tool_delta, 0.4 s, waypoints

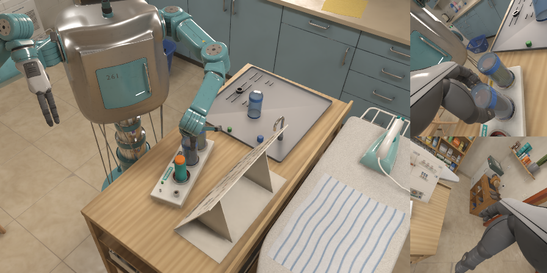R -428 699 792, 0 100 0, 43 0 -90, 96, tips 15 -12 123, 21 106 124, 4 106 125. L -61 1004 947, 0 100 -1, 31 -1 -95, 50, tips 17 -15 124, 24 -80 125, 5 -79 125. Base. Camera 1142, 0 72 70, 100 0 0

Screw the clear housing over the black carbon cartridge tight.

R499500500 L499499500500500510485t496475495i499513498m502513497 B500500500
